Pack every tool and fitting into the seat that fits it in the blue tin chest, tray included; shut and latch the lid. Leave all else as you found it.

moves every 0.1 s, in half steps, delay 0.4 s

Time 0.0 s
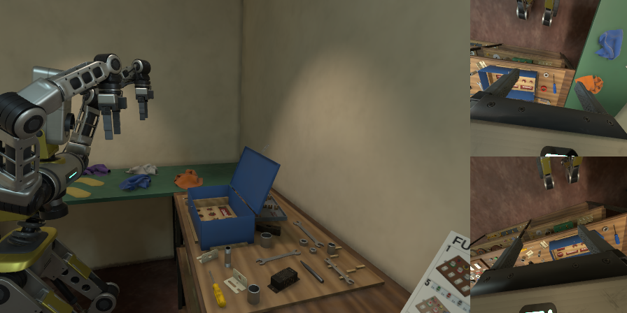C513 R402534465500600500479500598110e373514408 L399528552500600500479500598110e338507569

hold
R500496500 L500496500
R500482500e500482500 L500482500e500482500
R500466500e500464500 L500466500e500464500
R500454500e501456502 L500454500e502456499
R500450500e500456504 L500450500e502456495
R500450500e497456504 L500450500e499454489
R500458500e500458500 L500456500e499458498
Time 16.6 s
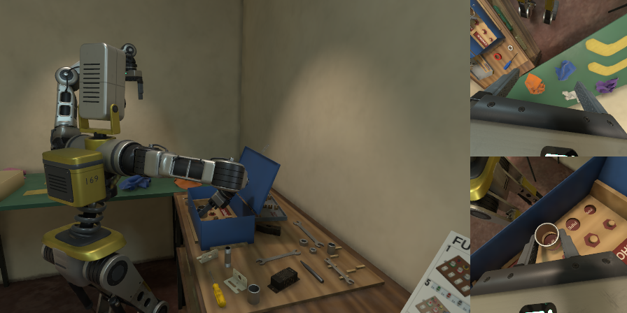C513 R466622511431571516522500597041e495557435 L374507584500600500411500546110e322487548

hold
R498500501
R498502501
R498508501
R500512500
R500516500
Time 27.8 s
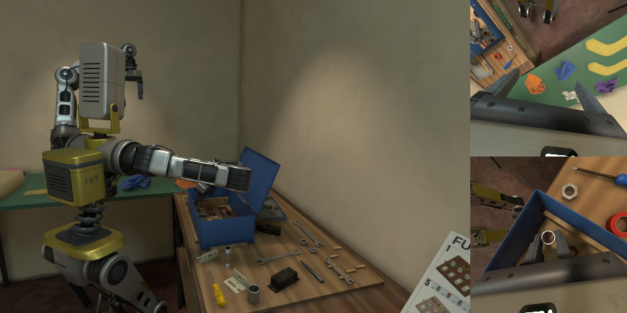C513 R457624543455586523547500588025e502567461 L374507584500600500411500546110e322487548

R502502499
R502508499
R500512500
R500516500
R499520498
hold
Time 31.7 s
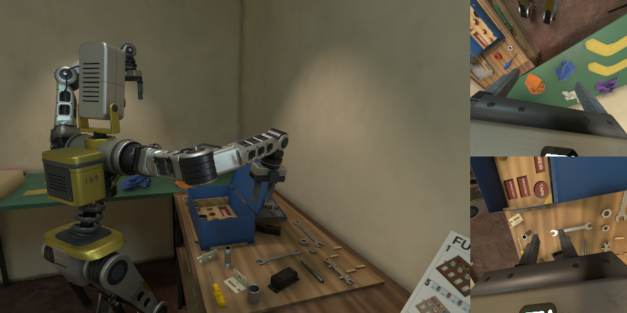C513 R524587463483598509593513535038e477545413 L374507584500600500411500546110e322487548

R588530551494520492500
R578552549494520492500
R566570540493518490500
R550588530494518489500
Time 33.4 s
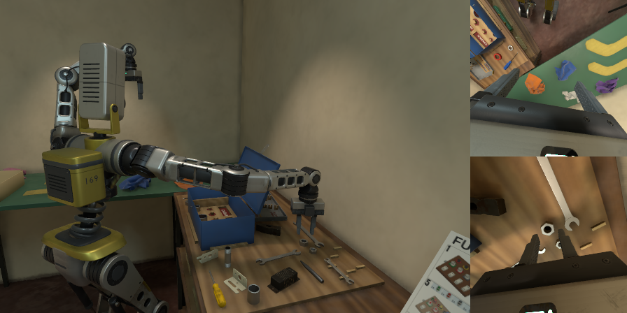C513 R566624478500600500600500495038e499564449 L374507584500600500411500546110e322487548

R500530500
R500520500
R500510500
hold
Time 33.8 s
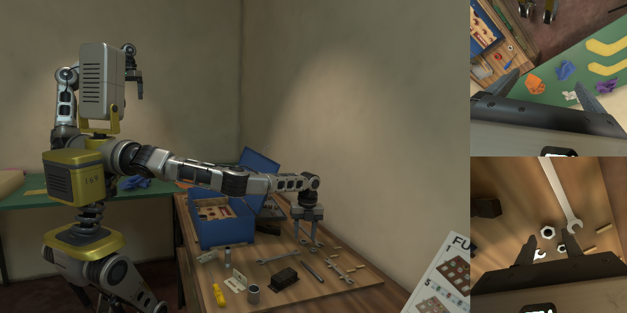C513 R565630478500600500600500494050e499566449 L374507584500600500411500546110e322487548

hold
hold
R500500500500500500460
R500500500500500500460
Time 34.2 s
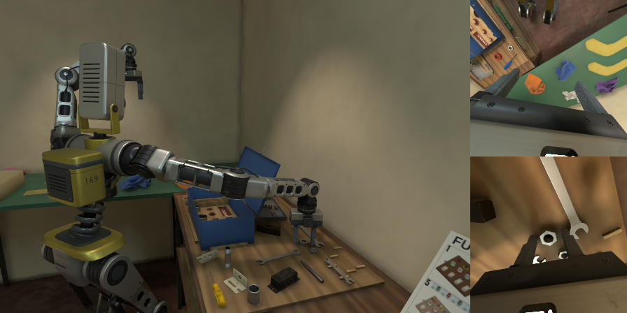C513 R565634478500600500600500494050e499568450 L374507584500600500411500546110e322487548

R500500500500500500464
hold
R500494500
R500472500
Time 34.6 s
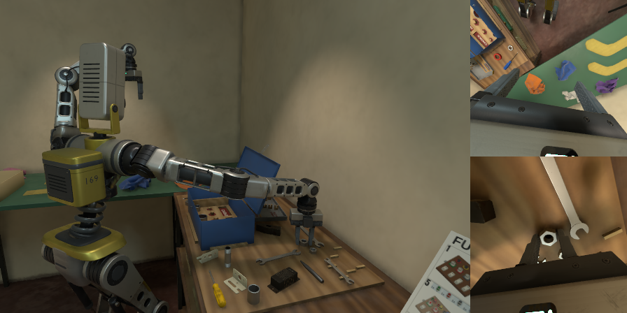C513 R565634478500600500600500494030e499568450 L374507584500600500411500546110e322487548

R500444500
R500416500
R500400500
R500394500
R499396498500496500500
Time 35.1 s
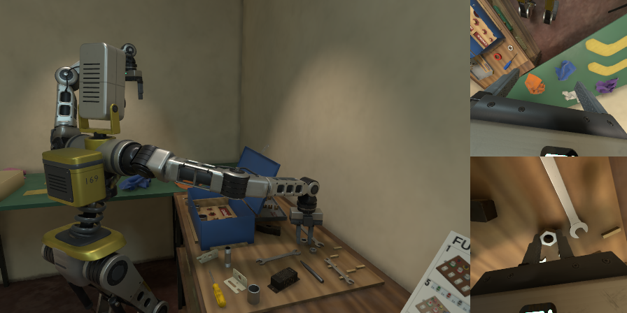C513 R565632478500600500600500494029e499567449 L374507584500600500411500546110e322487548

R494396497498486501500
R485396492498476501500
R471404484500474500500
R456414472500474500500
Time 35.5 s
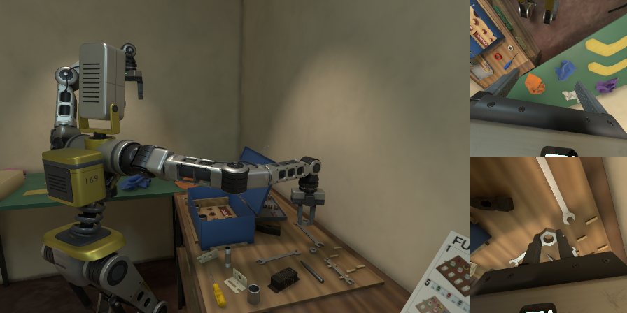C513 R565611478500600500600500494029e499561447 L374507584500600500411500546110e322487548

R436432461501472502500
R422454455501472502500
R411478452501474502500
R404496456501474502500
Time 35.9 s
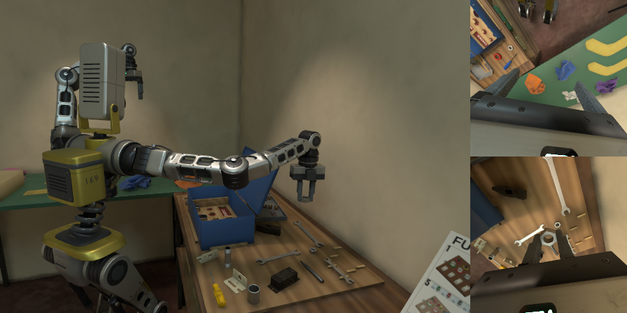C513 R560586475501600500599499512029e498555444 L374507584500600500411500546110e322487548

R399512472499472503500e421446420
R397522493500472504500
R401532518502474504500
R412538542501474502500
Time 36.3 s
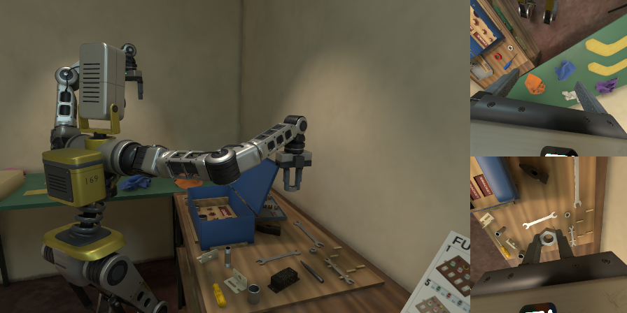C513 R546577466501600500596499530029e489546427 L374507584500600500411500546110e322487548

R425542563501474502500
R436544575502474504500
R444546582501472502500
R446546583501472502500
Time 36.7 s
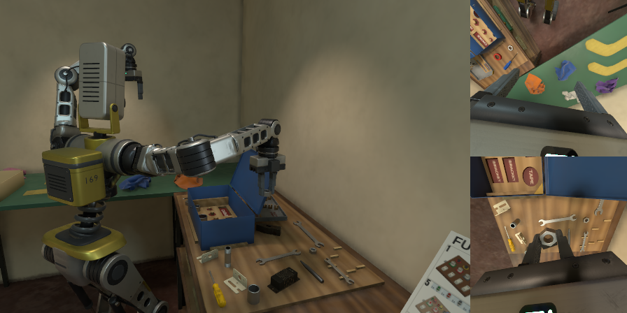C513 R524582464501600499587499549029e474539413 L374507584500600500411500546110e322487548

R447544584501474502500
R449544583501474502500
R449544583502474499500
R448544582502474499500
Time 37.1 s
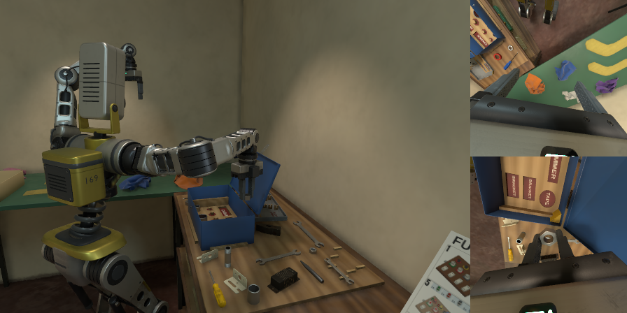C513 R509591479500600499575500566029e477540415 L374507584500600500411500546110e322487548

R448544582500474500500
R449544583500472500500
R451544583501472502500
R450546581501474502500e528554592
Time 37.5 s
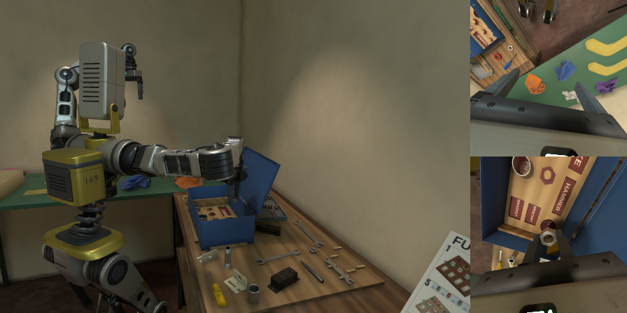C513 R498601498500600500560500580029e489546426 L374507584500600500411500546110e322487548

R451548578502474499500e517552593
R455550574502474499500e509548586
R466554552500480500500
R482546530500488500500
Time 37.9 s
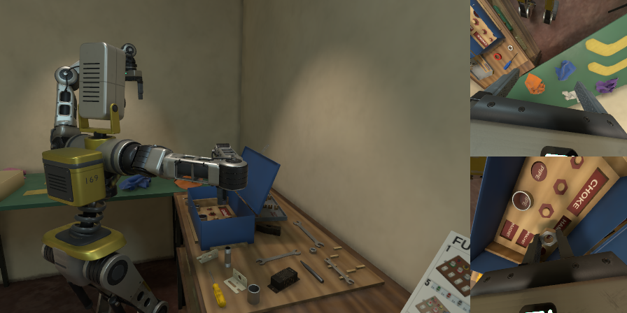C513 R486611516500600499542501591029e499559445 L374507584500600500411500546110e322487548

R492528511
R499508503503498501500
R500500500
R500498500500500500500
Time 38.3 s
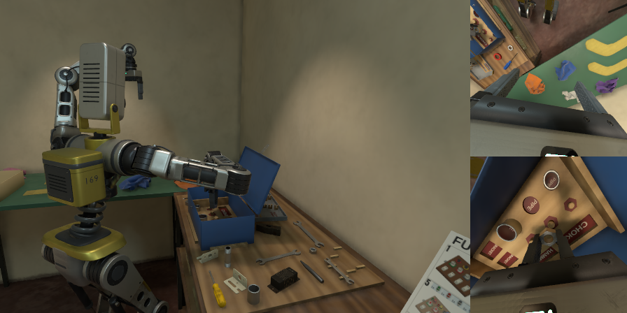C513 R476624532500600499524501597029e501571465 L374507584500600500411500546110e322487548

hold
R500500500
hold
R499502498
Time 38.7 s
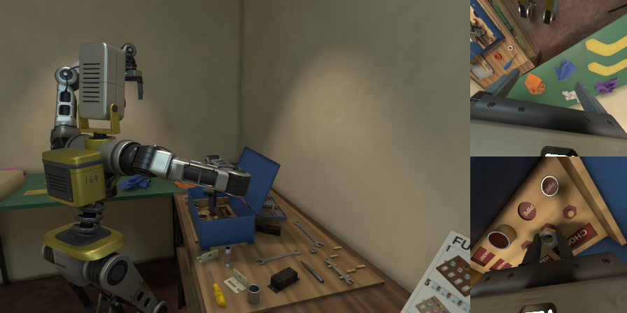C513 R476626533500600500522500597029e501571465 L374507584500600500411500546110e322487548

R499506498
R500510500
R500514500
R500514500
R500514500
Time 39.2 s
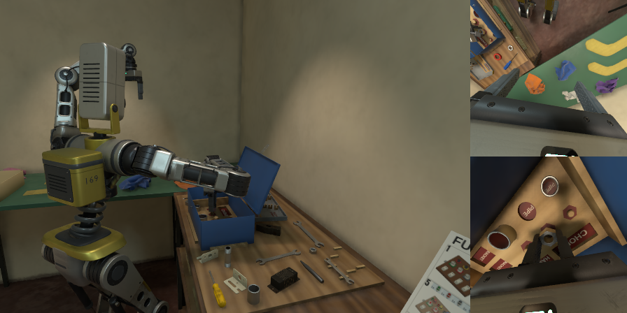C513 R476626533500600500523500597029e501572465 L374507584500600500411500546110e322487548

R499514498
hold
hold
hold
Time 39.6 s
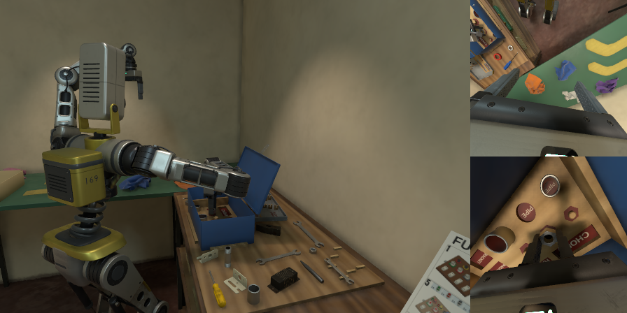C513 R476629533500600500523500597029e501572465 L374507584500600500411500546110e322487548

R500500500500500500515
hold
hold
R500500500
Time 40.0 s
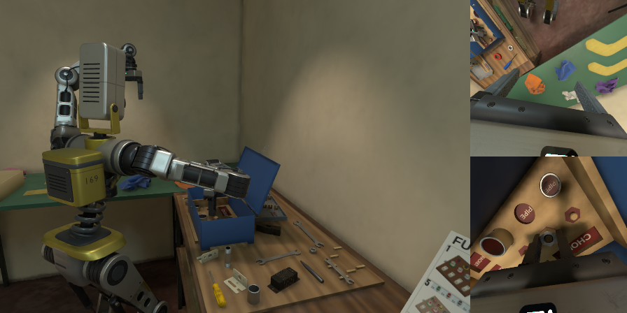C513 R476631533500600500523500597029e501573465 L374507584500600500411500546110e322487548

R503486496500502500500
R505462493500508500500
R516442478502516499500
R530436455504526498500
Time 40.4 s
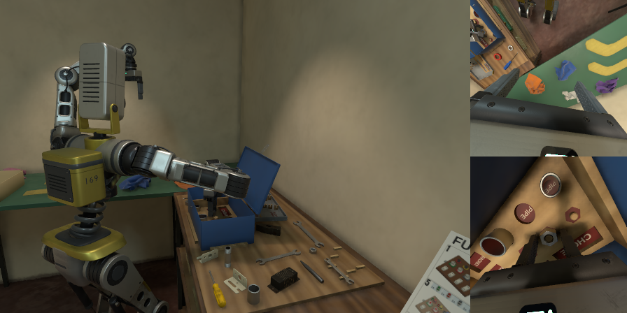C513 R476631533500600500523500597044e501573465 L374507584500600500411500546110e322487548

R542440435504532498500
R547448426504534498500
R549454422504534500500
R550460419504534500500
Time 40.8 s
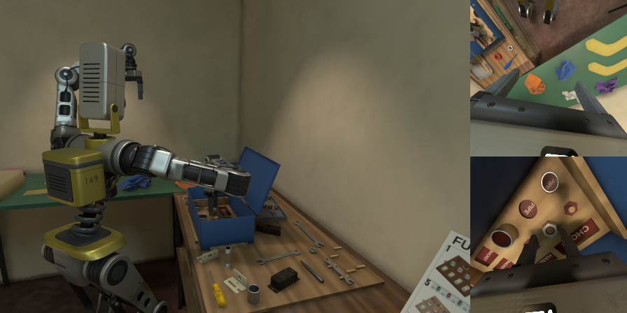C513 R477623530500600501529499596044e501569462 L374507584500600500411500546110e322487548

R552464418504534500500
R554464417504534500500
R554464417504534500500e435452419
R552464418504534500500e435464433
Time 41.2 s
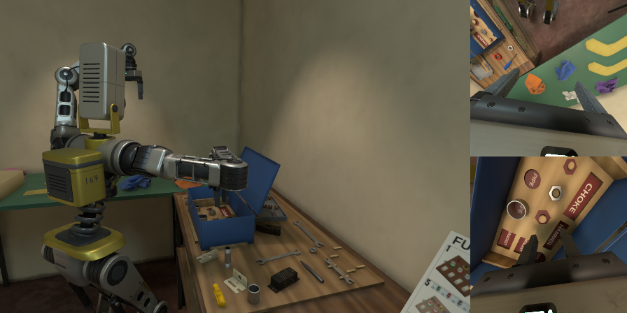C513 R487611515502600504552495585044e497557441 L374507584500600500411500546110e322487548

R552464418504534500500e436470443
R552464418504534500500e437476450
R554464419505534502500e444482459
R555464421505534502500e455488470
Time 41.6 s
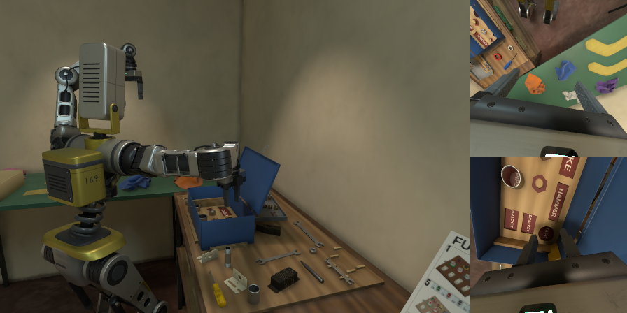C513 R499603496504600507572492569044e484543421 L374507584500600500411500546110e322487548

R562466424505534502500e469494480
R570468431505534502500e486500491
R579472444505534502500
R588476458505534502500
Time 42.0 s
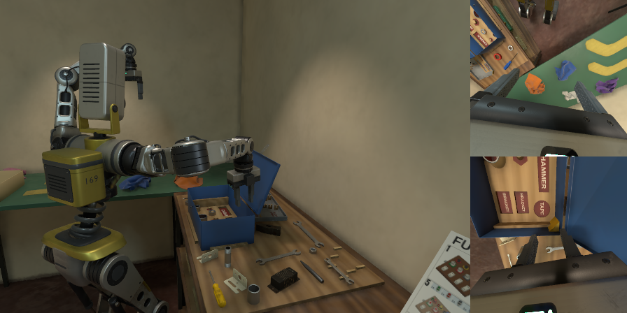C513 R511595478505599511588490547044e471538410 L374507584500600500411500546110e322487548

R597482474505534502500
R602488491505534502500
R604498508505534502500
R605508519505532502500
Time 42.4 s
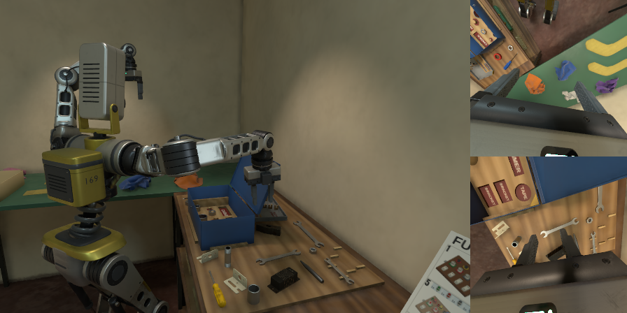C513 R528587462507599515598490518044e469538409 L374507584500600500411500546110e322487548

R598528523508534502500
R586552522508534502500
R569574520506534503500
R549590515506534503500
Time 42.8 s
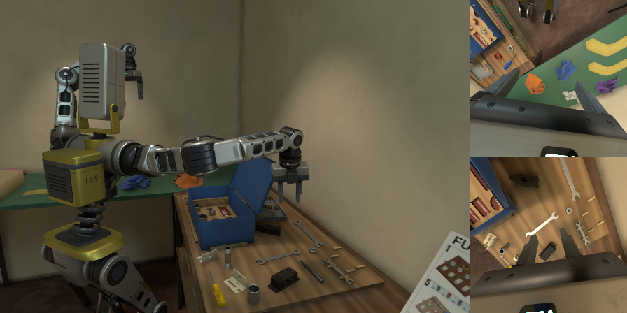C513 R548585460509598517600492495044e480540417 L374507584500600500411500546110e322487548

R531600511505530502500
R515604508505526502500
R506596503504518500500
R501580502
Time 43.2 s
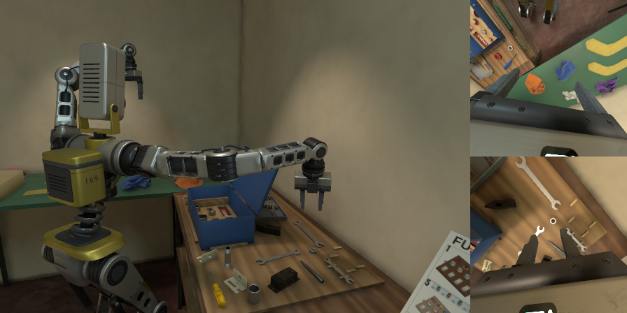C513 R566595464510597521595497470044e492549431 L374507584500600500411500546110e322487548

R500554500
R500524500
hold
hold
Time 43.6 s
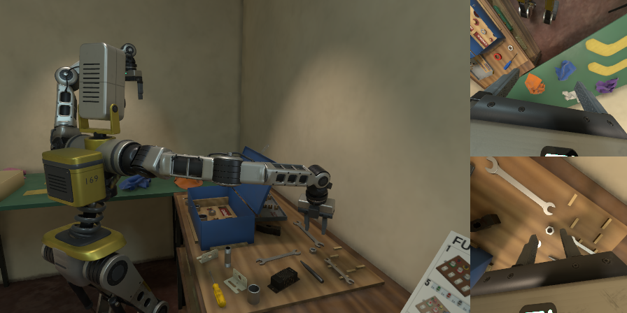C513 R571617465512597523588500452044e495553435 L374507584500600500411500546110e322487548

hold
R500516500
R497532499
R497538499
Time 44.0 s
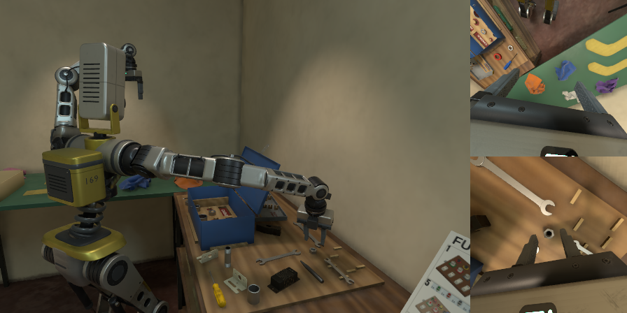C513 R571624465513597523588500452044e495554436 L374507584500600500411500546110e322487548

R497536499
R500530500
R500522500
R499510498
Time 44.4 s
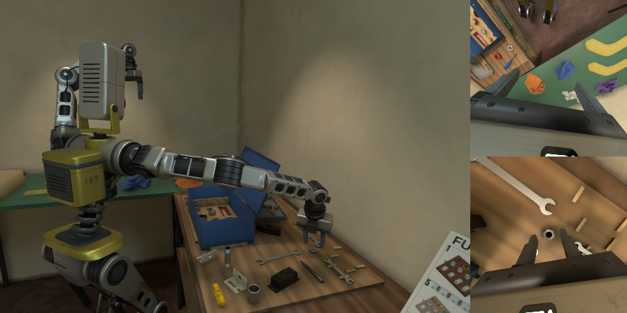C513 R570629465513597523588500452044e496556437 L374507584500600500411500546110e322487548

hold
R500500500
hold
R500500500500500500460
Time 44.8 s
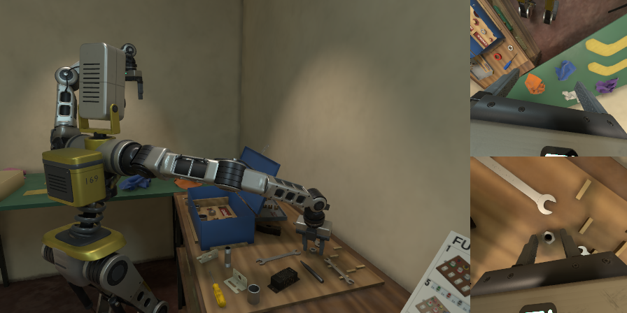C513 R570634465513597523588500452044e496558439 L374507584500600500411500546110e322487548

R500500500500500500460
R500500500500500500475
hold
R500494500
R500472500
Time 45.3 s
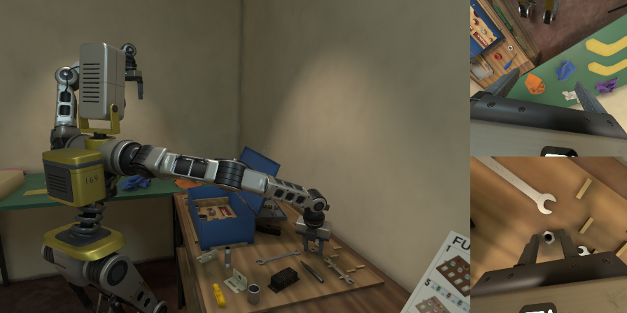C513 R570634465513597523588500452025e496558438 L374507584500600500411500546110e322487548

R500446500
R499420498500498500500
R496404500500496500500
R490400498498492501500
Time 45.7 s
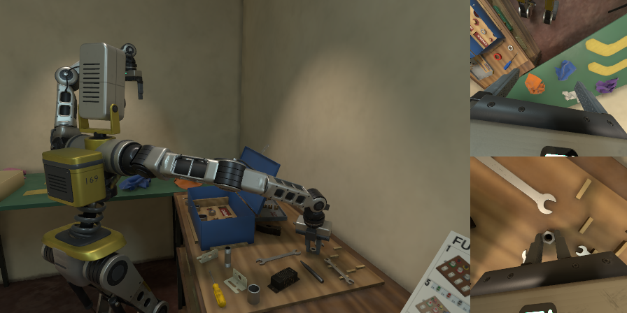C513 R570633465513597522588500452023e496557438 L374507584500600500411500546110e322487548

R480402497498486501500e488480477
R462410493499486503500e474476464
R444420489501486502500
R426438485500486500500
